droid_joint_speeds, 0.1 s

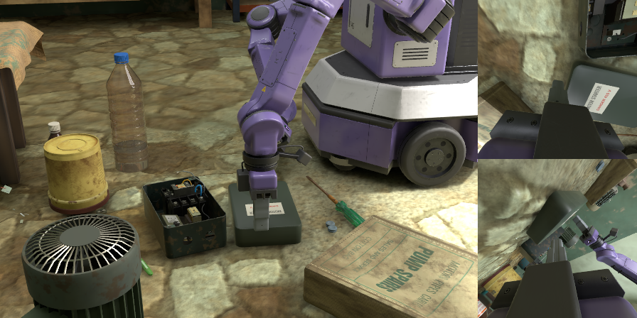R joints 71 8 61 91 147 -31 -19, 419 212 79, 36 88 -31, -70 48 53, 0. L joints 127 26 -14 94 -8 -31 -9, 463 473 69, 0 8 -100, -2 -100 -8, 0. Torso joints 11. Camera 619 1444 661, -11 -90 -42, -99 12 -1

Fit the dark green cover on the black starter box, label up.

[-0.01, -0.02, 0.00, -0.02, 0.00, 0.00, 0.00, 1.00, 0.00, 0.00, 0.00, 0.00, 0.00, 0.00, 0.00, 1.00, 0.000]
